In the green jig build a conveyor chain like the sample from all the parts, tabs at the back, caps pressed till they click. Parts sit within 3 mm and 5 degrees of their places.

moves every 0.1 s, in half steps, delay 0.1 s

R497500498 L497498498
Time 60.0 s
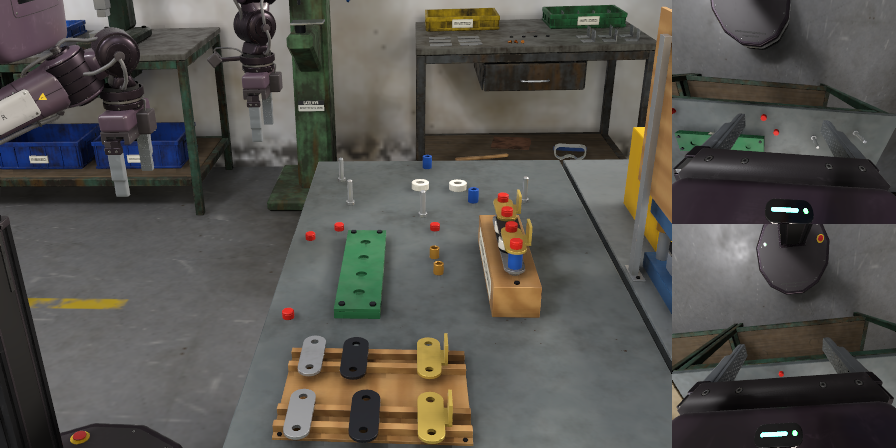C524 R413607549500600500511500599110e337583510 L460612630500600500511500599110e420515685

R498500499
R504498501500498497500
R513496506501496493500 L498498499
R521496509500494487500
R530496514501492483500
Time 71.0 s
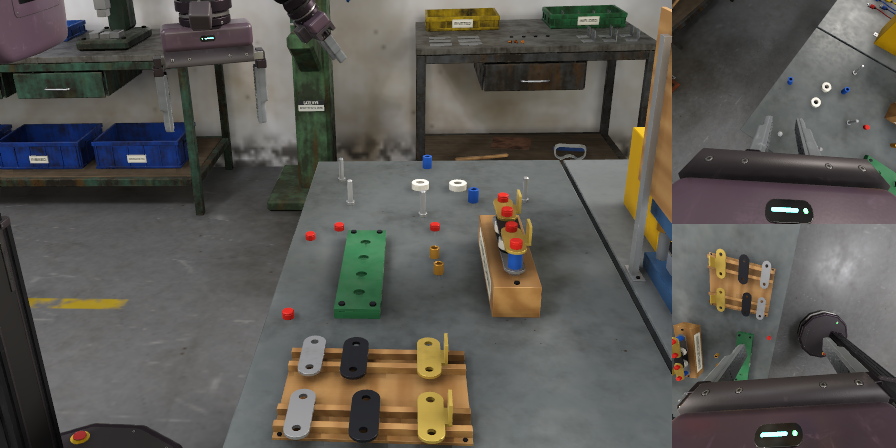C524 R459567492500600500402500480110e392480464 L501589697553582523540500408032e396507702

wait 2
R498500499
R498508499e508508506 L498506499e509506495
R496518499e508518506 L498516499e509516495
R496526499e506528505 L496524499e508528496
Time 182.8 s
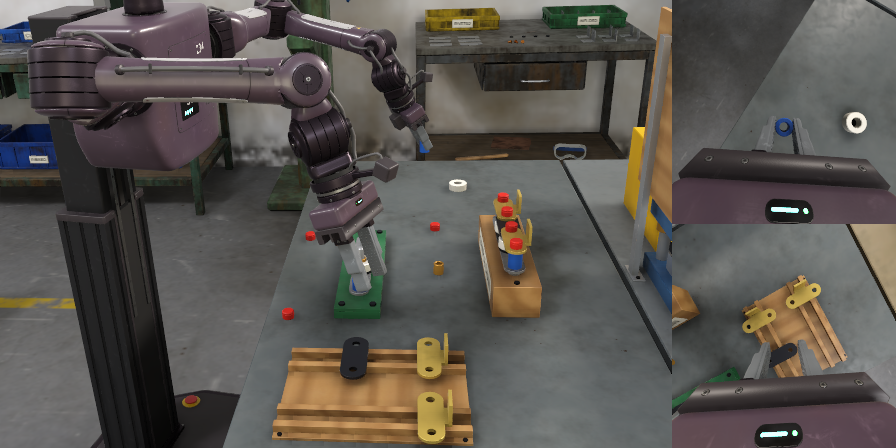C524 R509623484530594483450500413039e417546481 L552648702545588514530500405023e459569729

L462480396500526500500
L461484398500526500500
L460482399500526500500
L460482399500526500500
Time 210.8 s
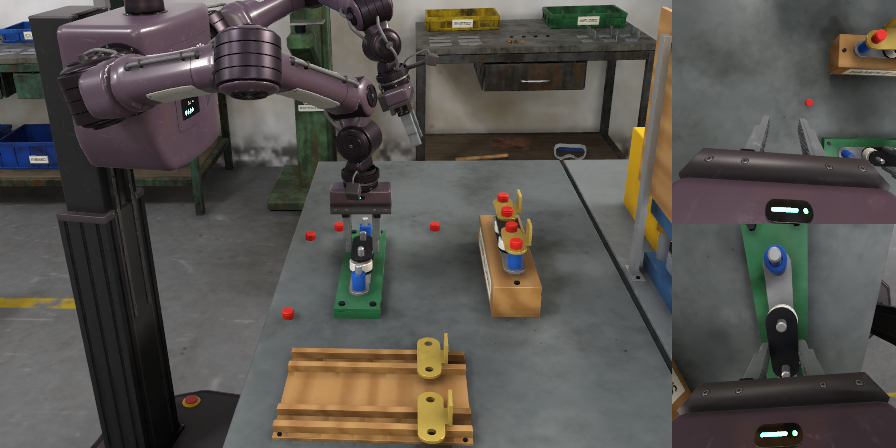C524 R508654571500600500400500510042e467552519 L541623638534594494485500401041e486547707

hold
R497498500
R497496500
R497484500
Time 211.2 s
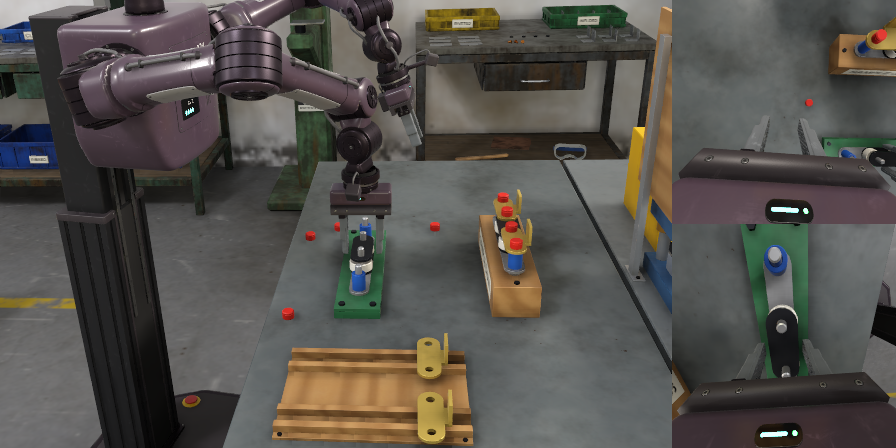C524 R508655571500600499400500510052e467552519 L541623638534594494484500401041e486547707

R497470498
R498444496
R500424487500500500509e482456494
R509432459
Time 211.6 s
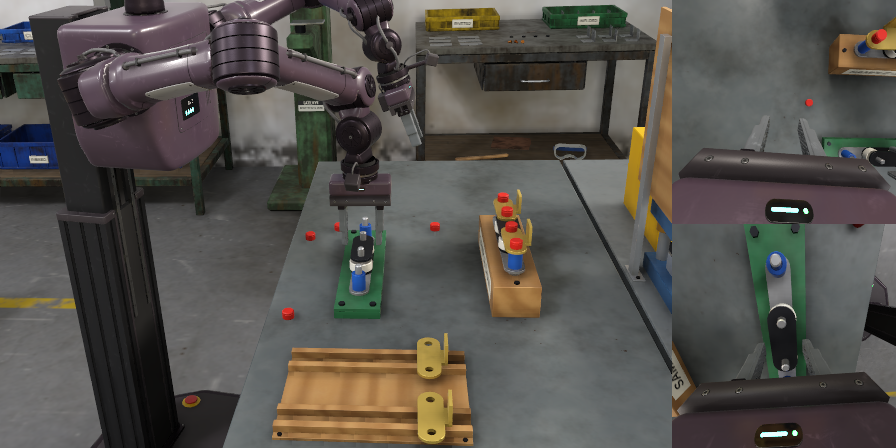C524 R509645570500600500400500510052e464545517 L541623638534594494484500401041e486547707

R517456427
R525478407
R528494400
R529500398 L498500499
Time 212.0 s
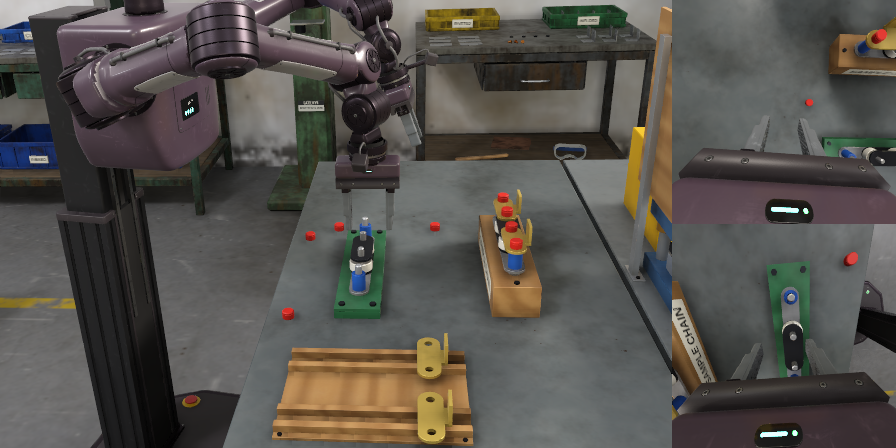C524 R513637554500600500400500510061e458542509 L541623638534594494485500401041e486547707

R527500399e482498478
R527498399
R527498401
R528500400
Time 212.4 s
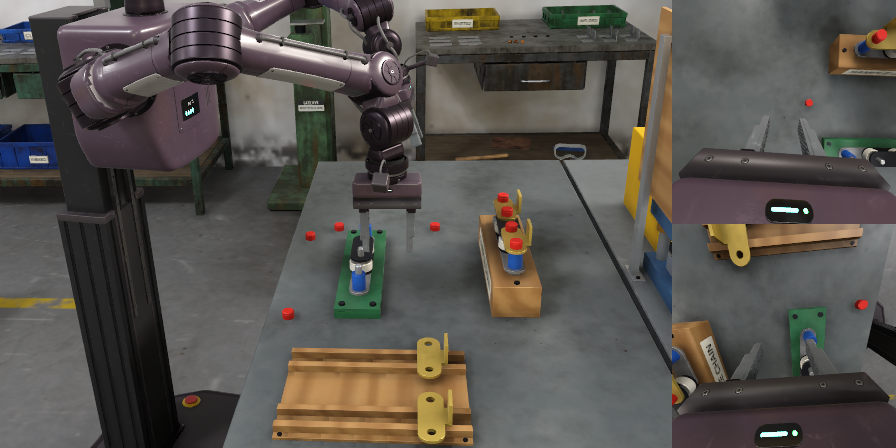C524 R520637532500600500400500510061e454542505 L541623638534594494485500401041e486547707

R527500399
R527500399
R527500401
R527504404
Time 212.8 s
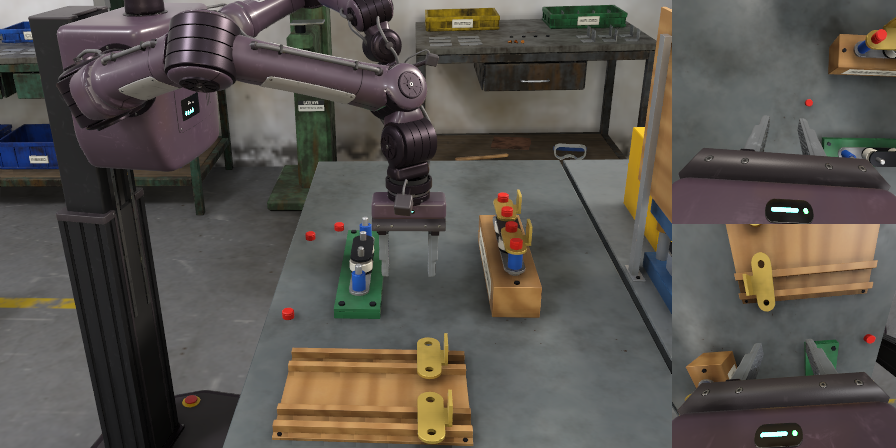C524 R526638510500600500400500510061e455545504 L541623638534594494485500401041e486547707

R526514409501500498500
R518538435e527558511
R507558465
R498554486
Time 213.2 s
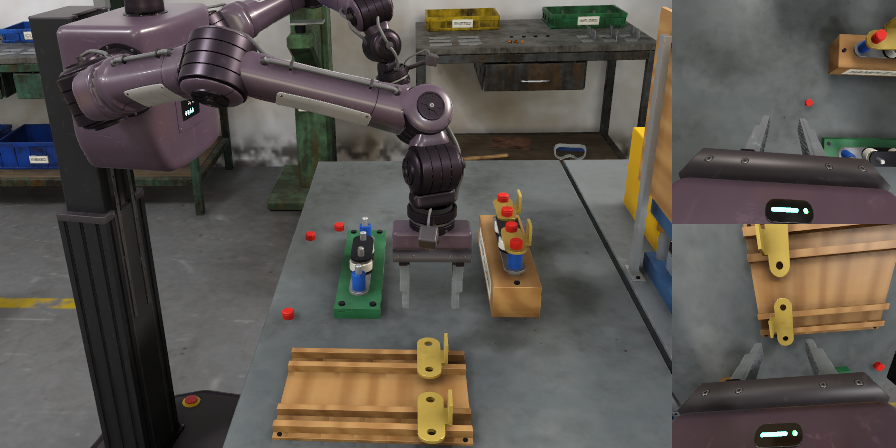C524 R532644493500600501400500509061e460555506 L541623638534594494485500401041e486547707

R497534498
R496516502498502499500
hold
hold
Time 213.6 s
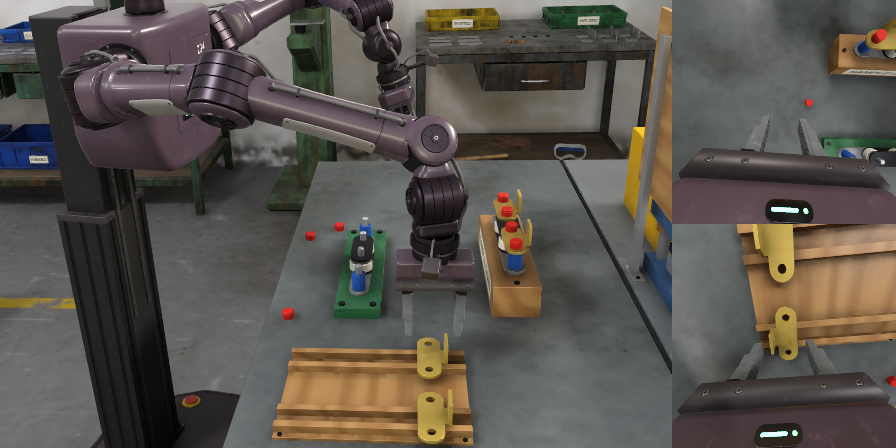C524 R532651492500600500401500510061e460558506 L541623638534594494484500401041e486547707

hold
hold
R496498502
R496498505
hold
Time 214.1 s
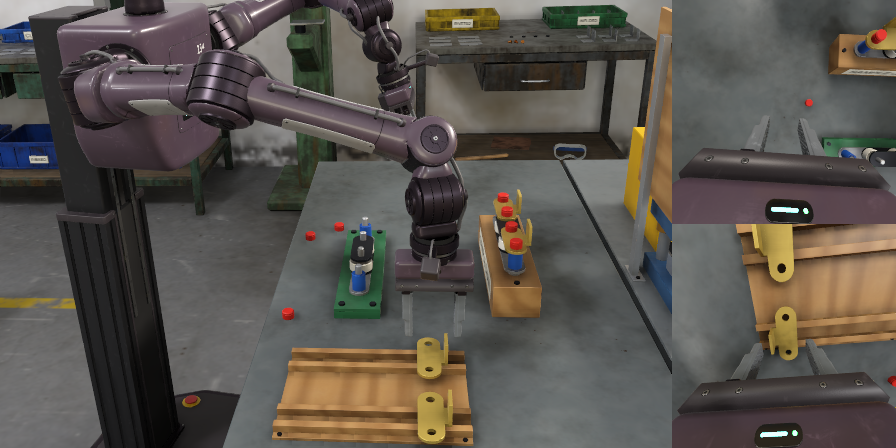C524 R532651492500600500401500510061e460558506 L541623638534594494485500401041e486547707

R496498502
hold
hold
R496510502
R496526502
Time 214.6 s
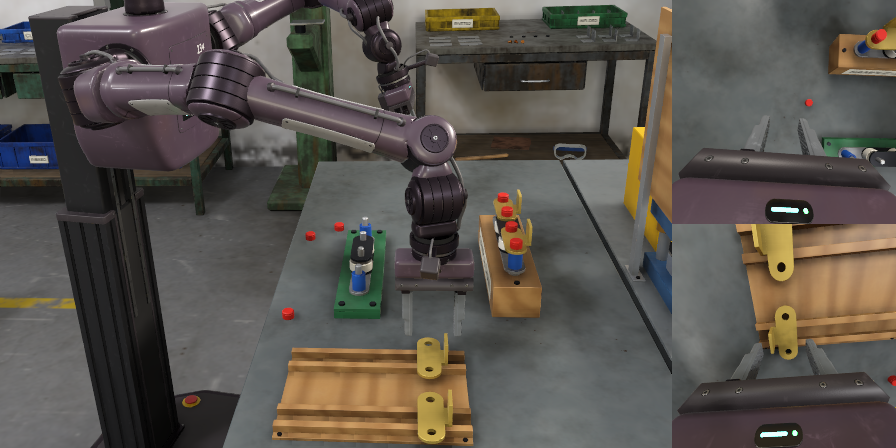C524 R532651492500600500401500510061e460558506 L541623638534594494484500401041e486547707

R497542500e514542508
R497548500e514550508
R496544499
R496530499
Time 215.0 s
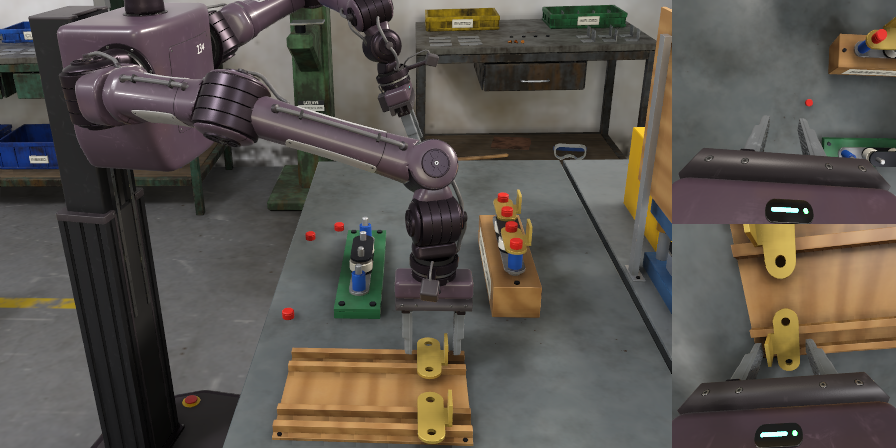C524 R532661492500600500401500510061e462566507 L541624638534594494485500401041e486548707

R496514502
hold
hold
R496498499500500500460
R496498499500500500460
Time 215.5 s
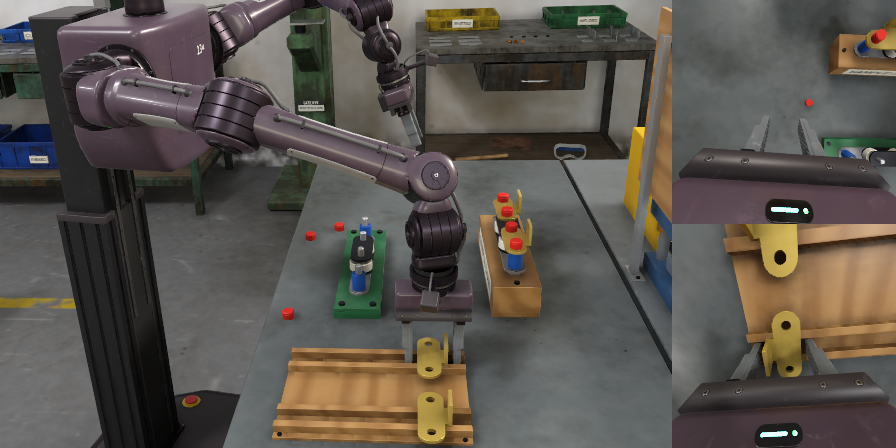C524 R532663492500600500401500510061e462567507 L541623638534594494484500401041e485548707

R496500502500500500460
hold
hold
R496498499500500500460
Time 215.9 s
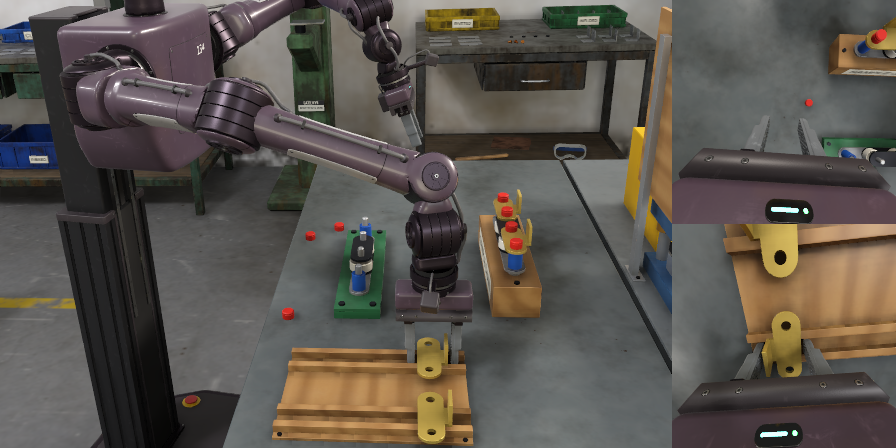C524 R532664492500600500401500510046e462567507 L541623638534594494485500401041e486548707

R496496499500500500490
R496484502500500500490
R496468505500500500490
R494444511
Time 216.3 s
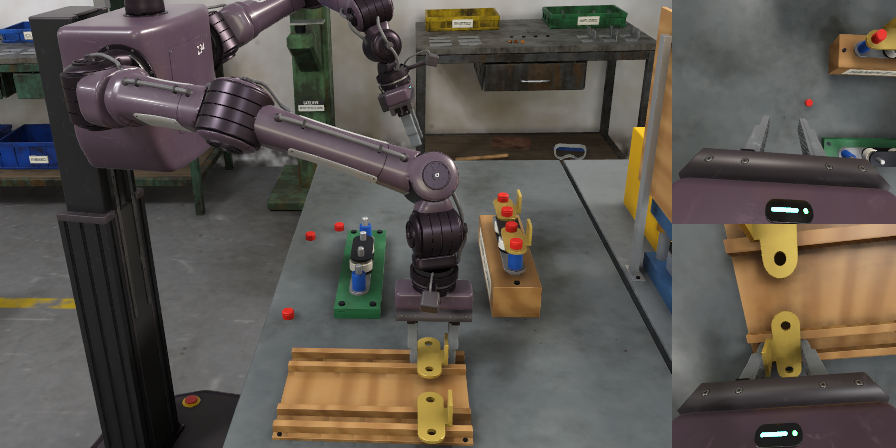C524 R532662492500600500401500510045e462565507 L542623638534594494484500401041e485548707

R490428523
R483436553
R477458584
R473474599500500500500
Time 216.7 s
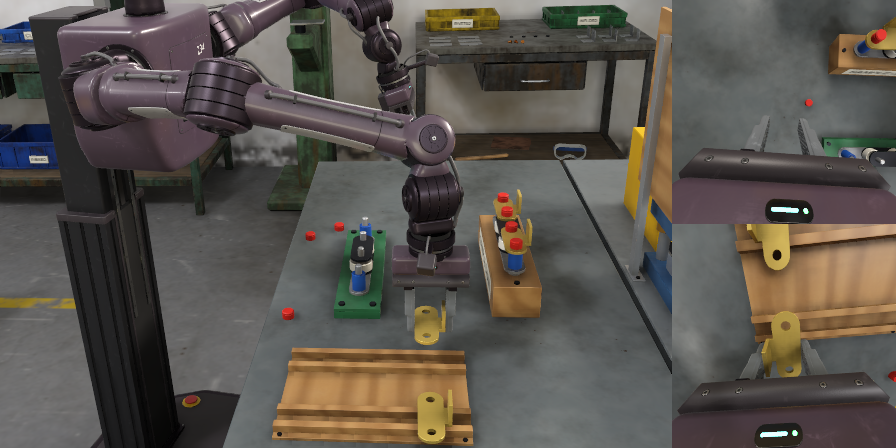C524 R530649501500600500401500510045e457557502 L541623638534594494484500401041e485548707

R473480601
R476482601
R476482601e511478519
R475482603e515468527
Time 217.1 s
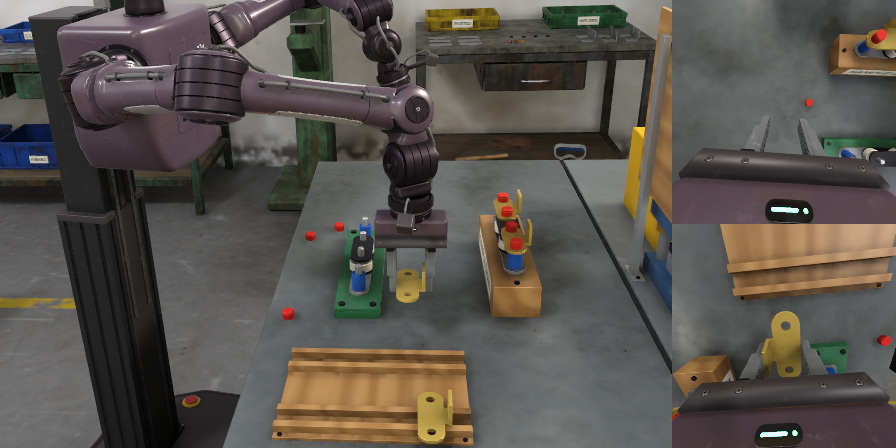C524 R525645523500600500401500510045e457553503 L541623638534594494485500401041e486548707

R475482603
R475482600e519484531
R475482600e522476540
R476482598e523482541
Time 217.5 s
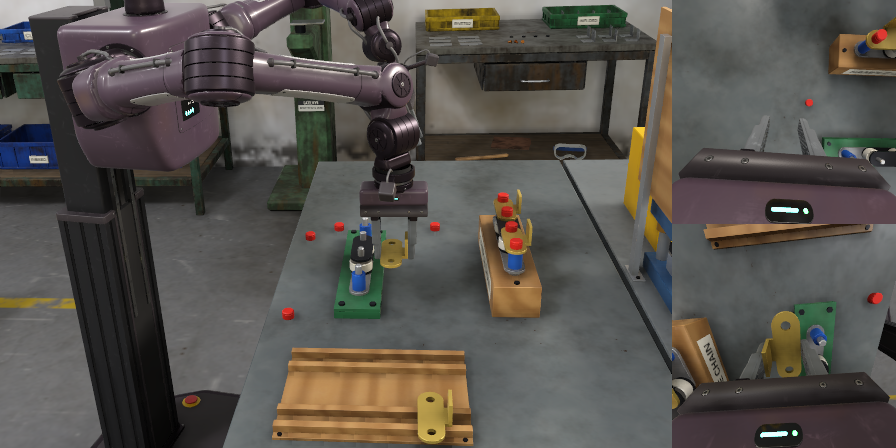C524 R520641545500600500401500510045e460548509 L541623638534594494485500401041e486547707

R476482598e525488545
R475482600e523478554
R475482600e524482557
R475484600e525492558
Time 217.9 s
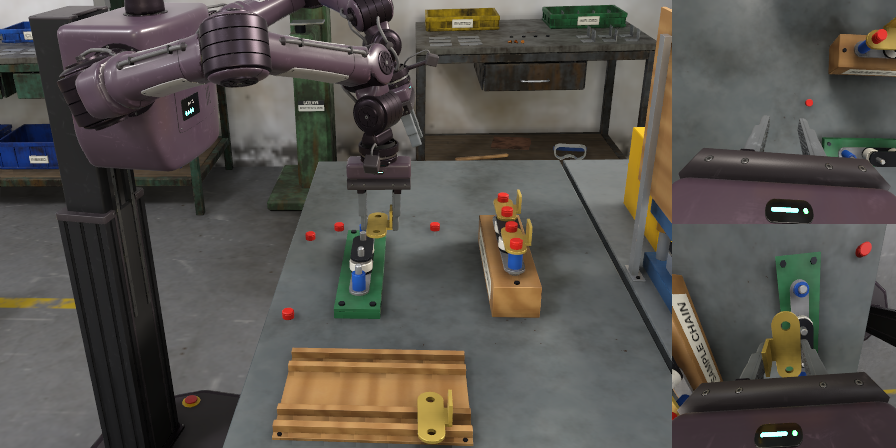C524 R515638568500600500401500510045e465544520 L541624638534594494485500401041e486547707

R476492595e525500558
R481520569
R488546541
R495548516
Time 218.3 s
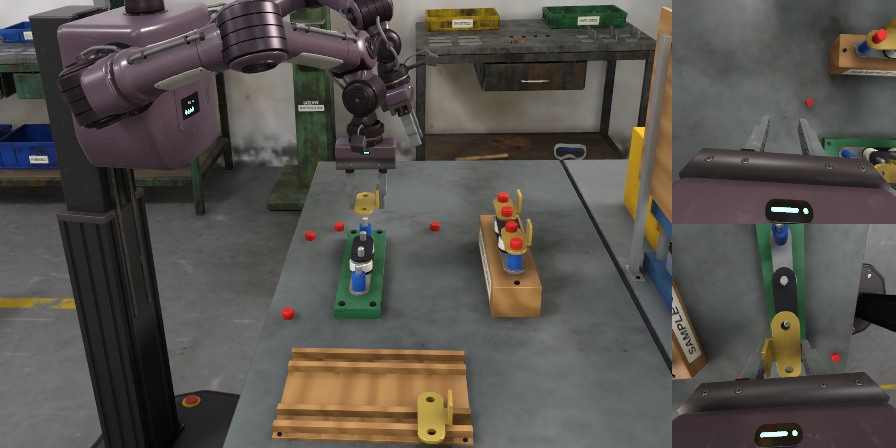C524 R511640586500600500401500510045e470547530 L541623638534594494485500401041e486547707

R498532503
R497516498
hold
hold
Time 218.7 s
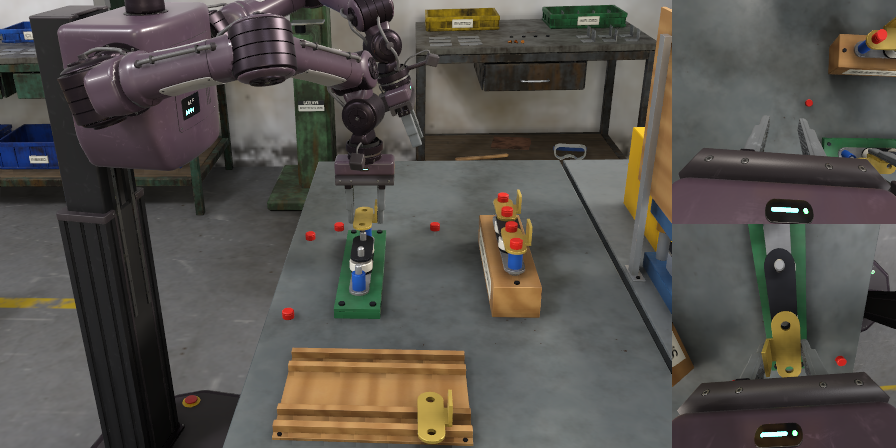C524 R511647587500600500401500510045e471550530 L542623638534594494484500401041e486547707

hold
hold
hold
R498496496
R498496496
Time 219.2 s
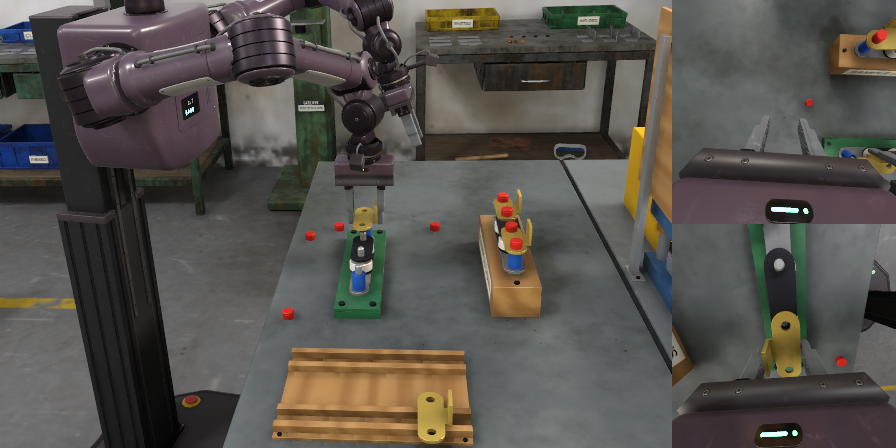C524 R511647587500600500401500510045e471550530 L542623638534594494485500401041e486547707

hold
hold
R498504499
R498512499
R497512500
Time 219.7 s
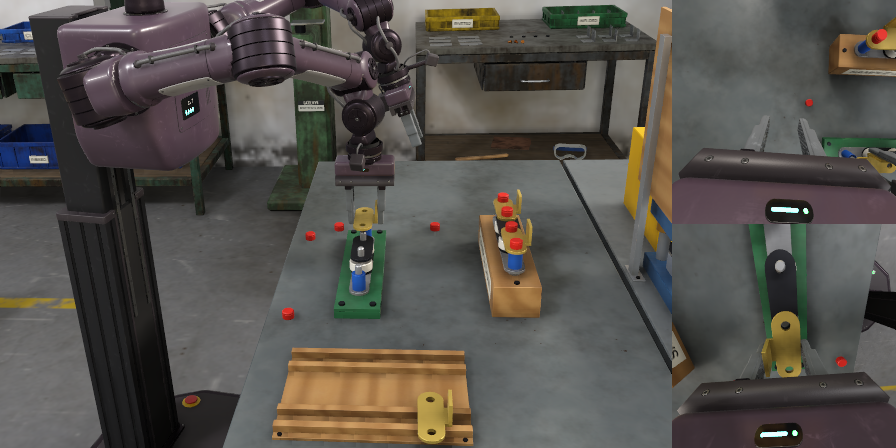C524 R511648587500600500401500510045e471550530 L541623638534594494484500401041e486547707

R497510500
R498510499
R497508498
hold
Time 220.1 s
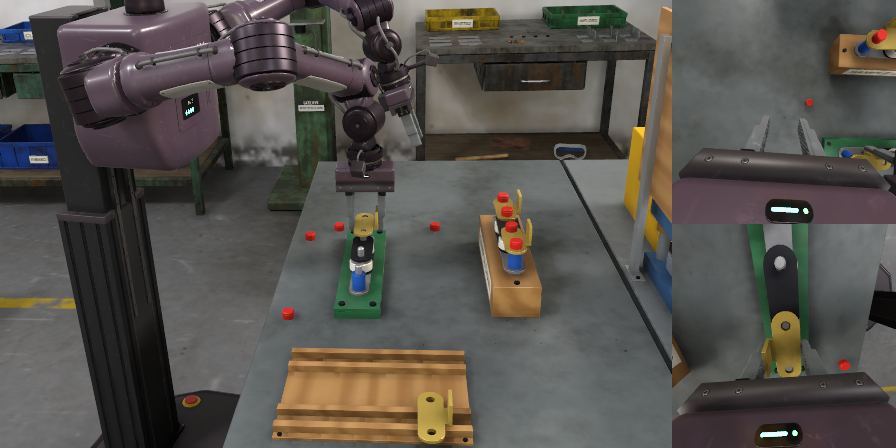C524 R511651587500600500401500510045e472552531 L541623638534594494485500401041e486547707

hold
R498498499
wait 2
R496504499
R496508499
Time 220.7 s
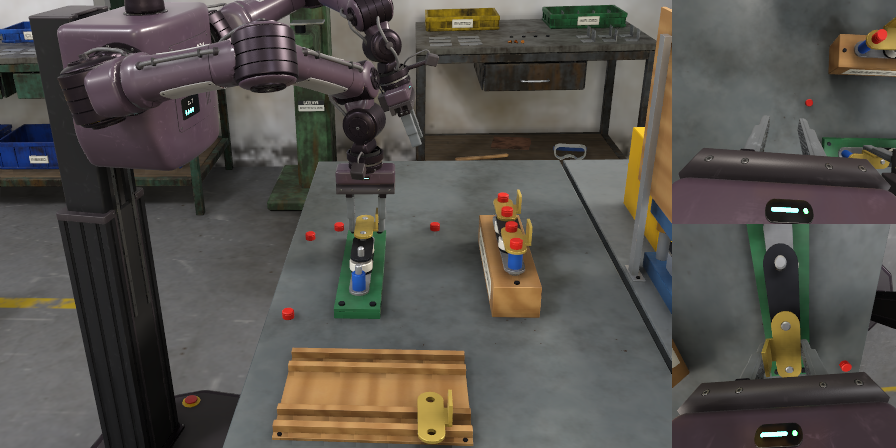C524 R511651587500600500401500510045e472552531 L541623638534594494485500401041e486547707

R497508498
R498506499500500500512
R498504499
hold
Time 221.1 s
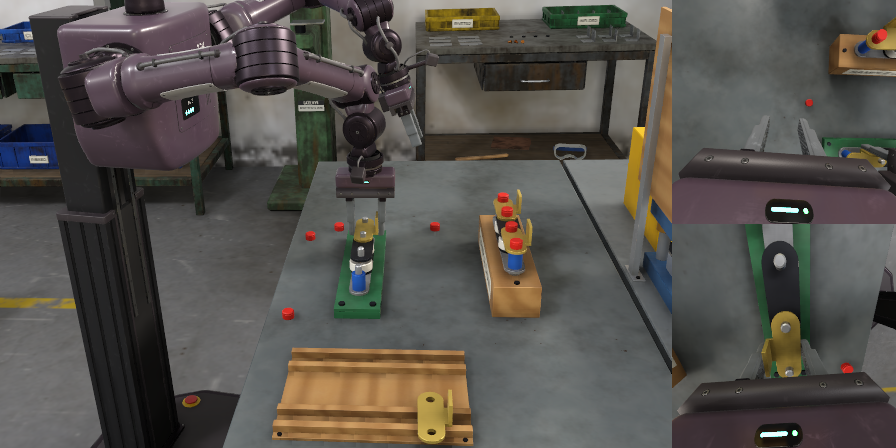C524 R511653587500600500401500510045e472553531 L541623638534594494485500401041e486547707

hold
hold
hold
R496496499
R496484499
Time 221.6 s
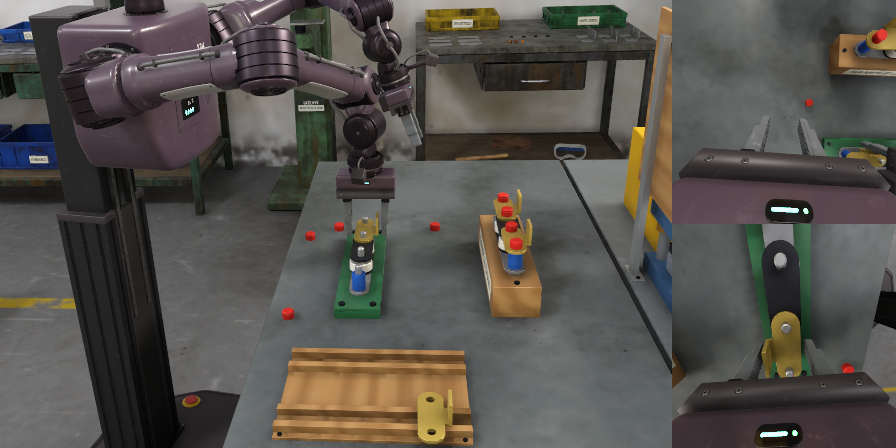C524 R511653587500600500401500510057e472553531 L542623638534594494485500401041e486547707

R498468499
R497448498e492466501
R497432498e488460499
R498440499
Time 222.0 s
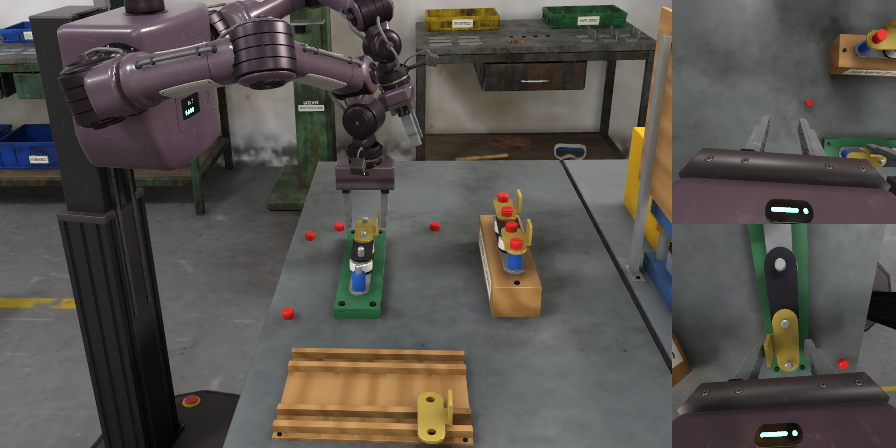C524 R511645587500600500401500510057e470547530 L542624638534594494484500401041e486547707

R497460500
R497480500
hold
hold
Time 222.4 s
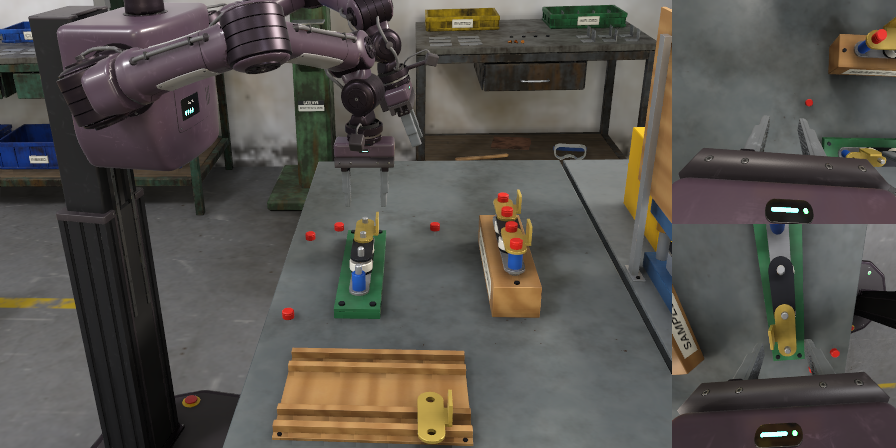C524 R511637587500600500401500510057e469544530 L541623638534594494485500401041e486547707

hold
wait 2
R496500499
hold
hold
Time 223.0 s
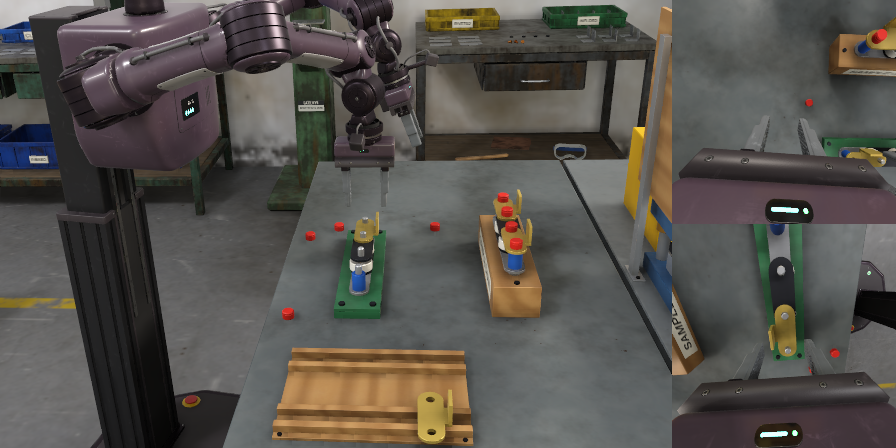C524 R511638587500600500401500510057e469545530 L541623638534594494484500401041e486547707

hold
B499497503
B497487513
B495473526
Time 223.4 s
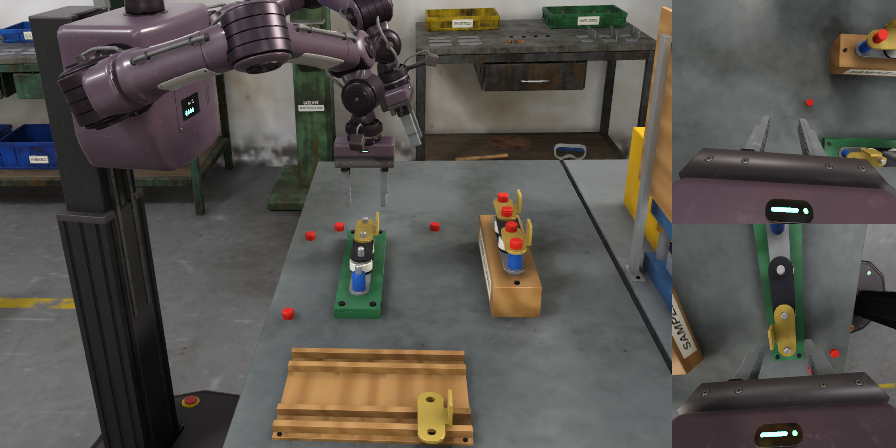C524 R511638587500600500400500509057e469545529 L540624639533594495486499401041e483547706

B492460538
B490450547
B490444553
B490442555
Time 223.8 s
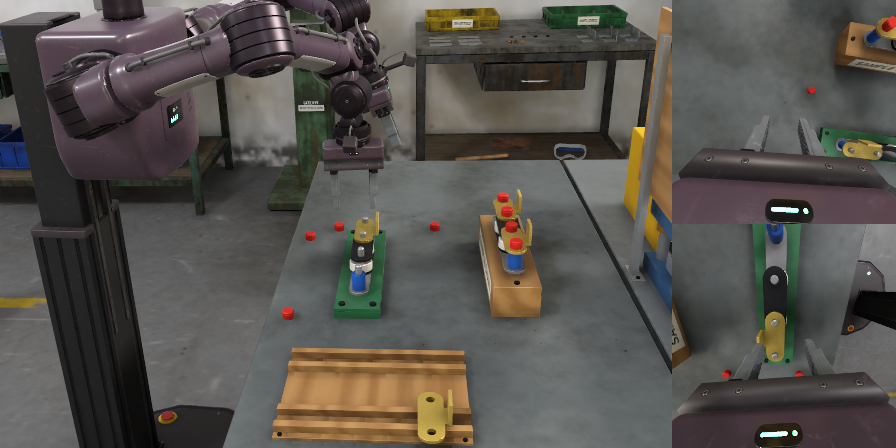C524 R503637583500600500400500495057e471544520 L525623638534594500500500400041e461547697

B490444554
B491449549
B492457542
B494468531
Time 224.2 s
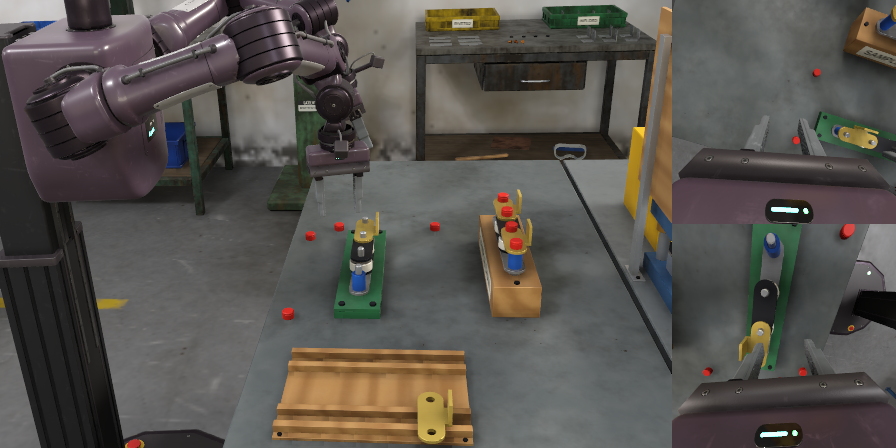C524 R497638578500600500402500480057e474545511 L511623636534594505515500401041e437547685

B496482518
hold
hold
hold
